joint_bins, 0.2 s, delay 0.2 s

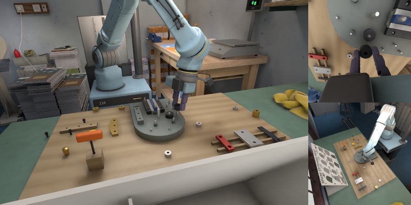R joints -31 39 -1 95 -28 56 92, 546 239 82, 7 -17 -98, -93 -36 0, 27. Torso joints 507. Camera 1021 46 349, -88 19 -44, 23 97 -4

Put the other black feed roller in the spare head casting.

128 128 128 128 128 128 128 1 128
